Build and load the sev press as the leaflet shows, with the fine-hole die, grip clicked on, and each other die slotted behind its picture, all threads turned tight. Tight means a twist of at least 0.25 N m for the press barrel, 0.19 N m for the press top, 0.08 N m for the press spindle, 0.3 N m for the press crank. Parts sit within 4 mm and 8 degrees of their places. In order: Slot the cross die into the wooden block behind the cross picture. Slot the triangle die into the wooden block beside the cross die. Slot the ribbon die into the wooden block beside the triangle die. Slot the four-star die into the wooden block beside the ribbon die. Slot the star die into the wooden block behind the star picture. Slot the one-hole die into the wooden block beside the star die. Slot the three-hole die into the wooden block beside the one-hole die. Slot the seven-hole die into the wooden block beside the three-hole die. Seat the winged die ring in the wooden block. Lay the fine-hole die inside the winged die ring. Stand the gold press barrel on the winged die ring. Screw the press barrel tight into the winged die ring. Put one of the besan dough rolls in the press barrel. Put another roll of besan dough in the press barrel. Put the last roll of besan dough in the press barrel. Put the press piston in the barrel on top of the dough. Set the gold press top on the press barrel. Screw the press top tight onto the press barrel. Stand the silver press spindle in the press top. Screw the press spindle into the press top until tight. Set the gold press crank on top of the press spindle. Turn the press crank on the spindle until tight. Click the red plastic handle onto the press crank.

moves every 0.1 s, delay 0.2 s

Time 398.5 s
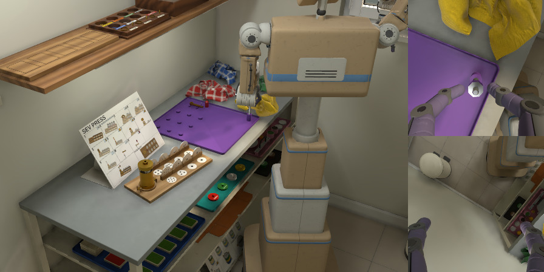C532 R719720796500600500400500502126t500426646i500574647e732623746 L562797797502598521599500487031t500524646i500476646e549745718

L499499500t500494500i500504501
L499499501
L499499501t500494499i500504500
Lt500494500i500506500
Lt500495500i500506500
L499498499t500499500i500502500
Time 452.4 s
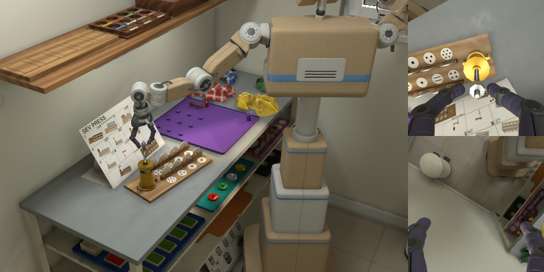C532 R718720796500600500400500502126t500426646i500574647e731623747 L437764650500600500437500422031t500524646i500476646e496708680

L501498500500442500500
L501498500500441500500
L501499500500442500500
L501499499500442500500
L501498499500441500500
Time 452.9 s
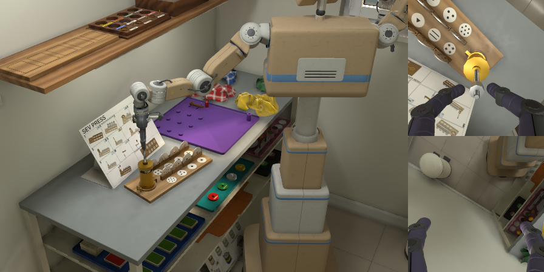C532 R718720796500600500400500502126t500426646i500574647e731623747 L437764650500600500539500408031t500524646i500476646e496711683

L501498499500442500500
L501498499500442500500
L501498499500442500500
L501499499501442500500e490487503
L501499500501440500500
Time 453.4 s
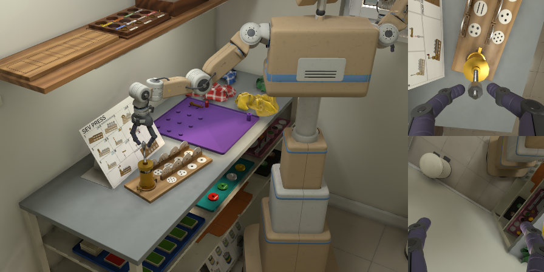C532 R718720796500600500400500502126t500426646i500574647e731623747 L437764650499600500598501482031t500524646i500476646e494709685

L501498500500441499500
L501498499500441499500
L501498499500442500500
L502498499500441500500e494490502
L502499500500441499500e498497501
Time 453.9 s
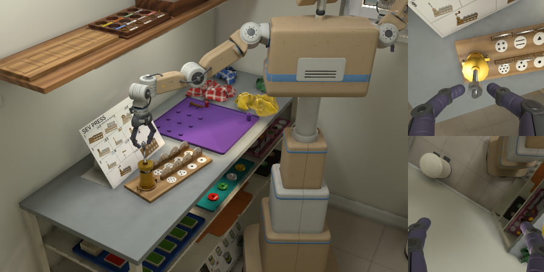C532 R718720796500600500400500502126t500426646i500574647e731623747 L437764650499600500561500579031t500524646i500476646e488701687

L501499500500440499500e499498500
L501499499500442500500e500500500
L501498499500441501500e500501500
L501498499500440500500e500500500
L501498499500440500500e500500500
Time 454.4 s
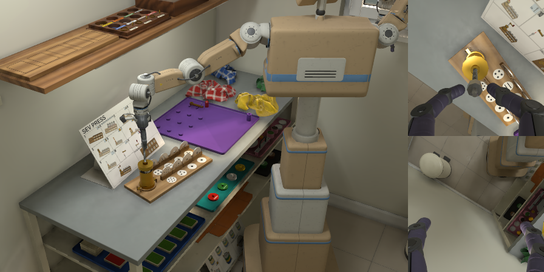C532 R718720796500600500400500502126t500426646i500574647e731623747 L437764650500600500458500591031t500524646i500476646e488700687

L501499499500440500500e500499500
L501499499501442500500e500500500
L501498499500440500500e500501500
L501498499500446500500
L501499500500455500500e499498501
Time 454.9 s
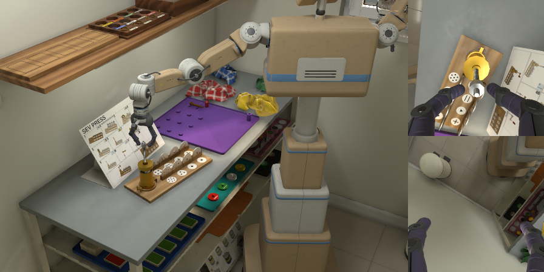C532 R718720796500600500400500502126t500426646i500574647e731624747 L437764650500600500400500492031t500524646i500476646e488700687

L501499500500469500500
L502499499500487500500
hold
hold
hold
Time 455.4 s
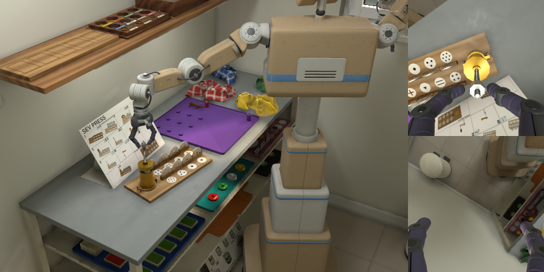C532 R718720796500600500400500502126t500426646i500574647e731623747 L437764650500600500414500448031t500524646i500476646e487699687

hold
hold
L501499499
L501500499
hold
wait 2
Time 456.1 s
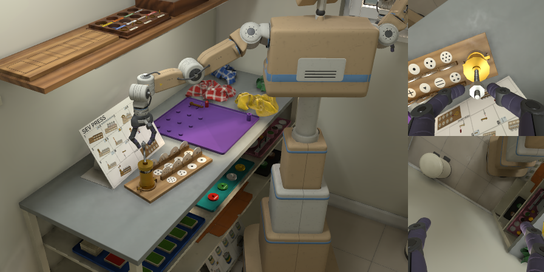C532 R718720796500600500400500502126t500426646i500574647e731623747 L437764650500600500414500448031t500524646i500476646e487699687

Lt500496500i500504500
hold
Lt500496500
Lt500496500i500504500
Lt500501500
Li500504500
Li500504500
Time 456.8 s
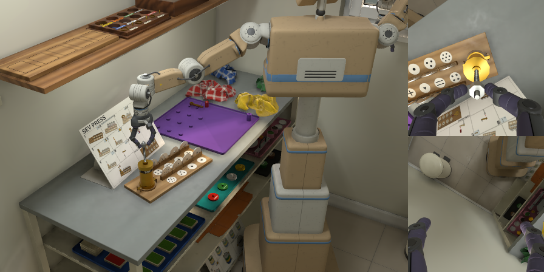C532 R718720796500600500400500502126t500426646i500574647e731623747 L437764649500600500414500449021t500519646i500481646e487699687

Li500504500
Li500500501
Lt500490497i500513495
Lt500481493i500526487
Lt500476488i500534479
Lt500477489i500533480
L500498499t500476489i500534480
L500498499500509500500
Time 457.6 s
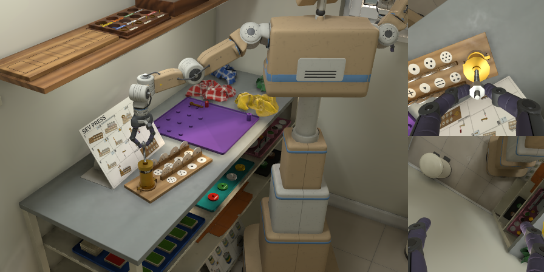C532 R718720796500600500400500502126t500426646i500574647e731623747 L437765650500600500414500448015t500518645i500486646e487699687

L500498499500524501500t500477489
L501498499500539501500
L501498499500550500500
L501498499500555500500
L501498499500556501500
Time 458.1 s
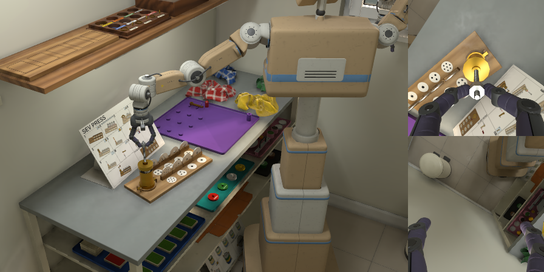C532 R718720796500600500400500502126t500426646i500574647e731623747 L437765649500600500400500509015t500517645i500486646e490703686

L501498500500557501500
L501498500500557500500
L501498500500557500500
L502498499501557501500
L502498499501557501500
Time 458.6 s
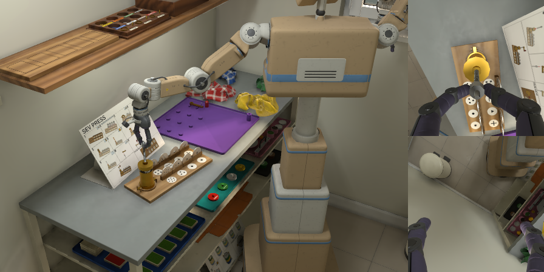C532 R718720796500600500400500502126t500426646i500574647e731623747 L437765649500600499460501591015t500517645i500486646e494709685

L502498500500556500500
L501498500500556500500
L501498500501556500500
L502498499501558500500
L502498499500556500500
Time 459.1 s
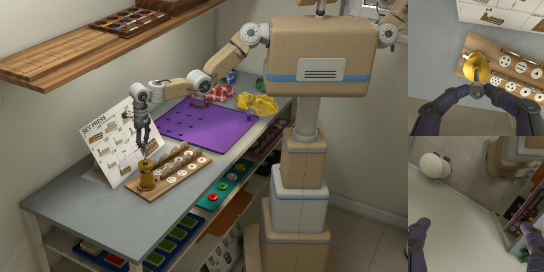C532 R718720796500600500400500502126t500426646i500574647e731623747 L437765649500600500560500580015t500517645i500486646e496710683

L502498500500556500500e500492491
L502498500501556500500
L501498499501552500500
L501498499501542500500
L502498499501528500500e500498499
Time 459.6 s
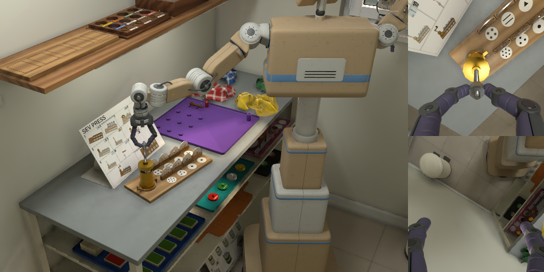C532 R718720796500600500400500502126t500426646i500574647e731624747 L437765649500600499600500500015t500517645i500486646e496706679

L502498499500514500500
hold
hold
L502498499500499500500t500482492i500527486
Lt500494498i500510497
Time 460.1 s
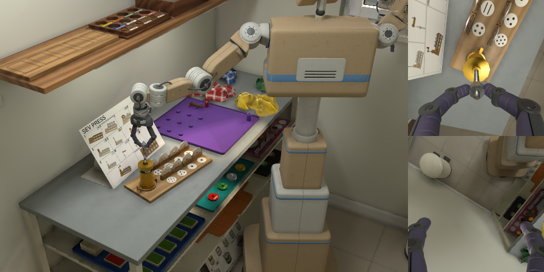C532 R718720796500600500400500502126t500426646i500574647e731623747 L437765649500600500597500474015t500517645i500486646e496706679

Lt500501500i500499500
Lt500503500i500497500
Lt500505500i500497500
Lt500504500
Lt500501500i500499499
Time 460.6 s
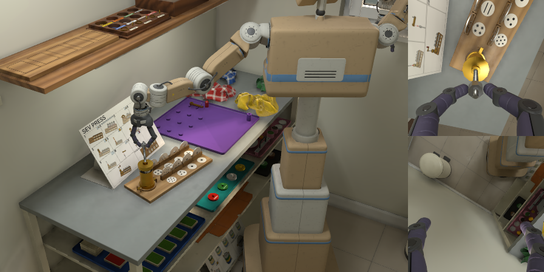C532 R718720796500600500400500502126t500426646i500574647e731623747 L437765649500600500597500475024t500522645i500481647e496706679

L501497500t500499500
L501492500
L501486500t500499500
L501480499t500500501i500498500
L501478499t500501501i500497501
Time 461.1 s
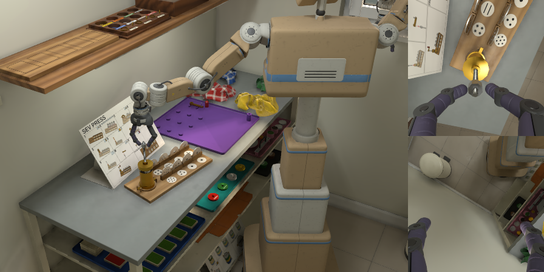C532 R718720796500600500400500502126t500426646i500574647e731623747 L437761649500600500597500475025t500521645i500480646e495706679

L501481500t500502501
L502485500t500502500
L502491500i500499500
hold
hold
